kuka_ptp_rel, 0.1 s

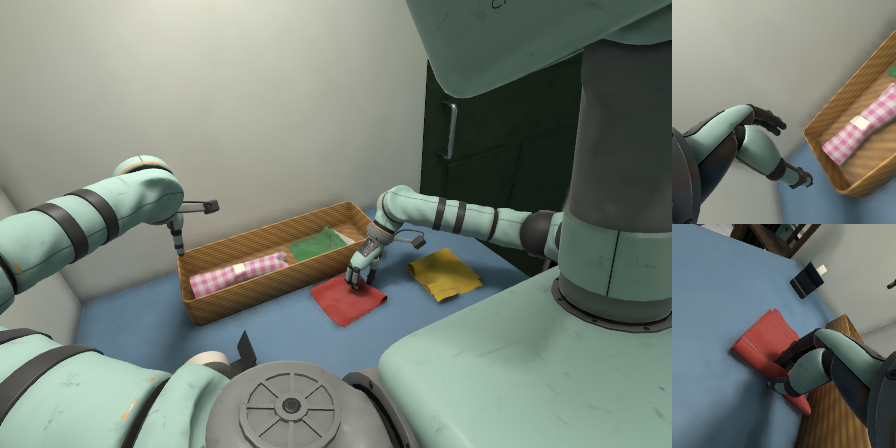R joints 58 32 -43 82 107 -84 -31, 517 -38 793, 5 5 -100, -13 99 4, 14, tips 13 24 105, 17 51 105, 3 50 105. L joints 94 81 -79 106 78 -67 76, 611 302 1002, 17 9 -98, -99 0 -17, 68, tips 13 1 105, 18 -80 105, 3 -80 105. Torso joints 196. Base. Camera -21 227 1370, 77 -31 -56, -42 -91 -8

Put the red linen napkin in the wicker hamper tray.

R: PTP_REL {A1 -0.12, A2 -0.09, A3 0.05, A4 -0.02, A5 0.02, A6 0.13, A7 -0.12}
R: GRIP(0.0)
R: SET_middle({middle_x 0.0, middle_y -1.3, middle_z 0.0})
L: GRIP(68.8)
